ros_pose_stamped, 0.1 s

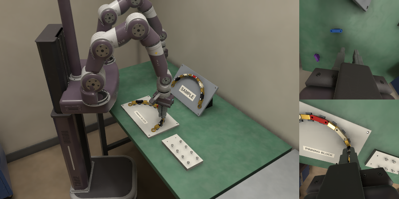R 378 -151 922, 0 0 -100, 86 -50 0, 10. L 393 286 955, 0 0 -100, -80 -60 0, 26. Base. Camera 268 -1169 1753, 3 81 -59, 100 -4 1
right_pose: {position: {x: 0.3783, y: -0.1512, z: 0.9223}, orientation: {x: 0.867, y: 0.498, z: -0.002, w: 0.001}}
right_gripper: {position: 0.0096}
left_pose: {position: {x: 0.3927, y: 0.2864, z: 0.9545}, orientation: {x: -0.896, y: 0.445, z: 0.003, w: 0.000}}
left_gripper: {position: 0.0263}
base: {forward: 0.0000, left: 0.0000, turn_left: 0.000}

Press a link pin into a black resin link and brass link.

right_pose: {position: {x: 0.3779, y: -0.1510, z: 0.9202}, orientation: {x: 0.867, y: 0.498, z: -0.001, w: 0.001}}
right_gripper: {position: 0.0000}
left_pose: {position: {x: 0.3928, y: 0.2862, z: 0.9545}, orientation: {x: -0.896, y: 0.445, z: 0.003, w: 0.000}}
base: {forward: 0.0000, left: 0.0001, turn_left: 0.000}
